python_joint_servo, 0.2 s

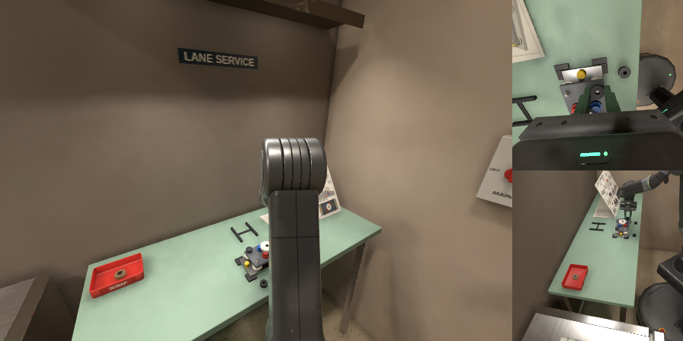R joints -19 33 84 0 63 65, 546 101 61, 0 0 -100, -71 -70 0, 24. Torso joints 344. Base. Camera -80 28 606, 90 27 -35, 29 -96 0
arm.servo_j([-0.335, 0.577, 1.462, 0.001, 1.105, 1.130])
arm.gripper.move(0.024)
torso.move(0.344)
base.move(0.000, 0.000, 0.000)

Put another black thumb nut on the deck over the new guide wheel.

arm.servo_j([-0.334, 0.577, 1.466, -0.001, 1.093, 1.654])
arm.gripper.move(0.000)
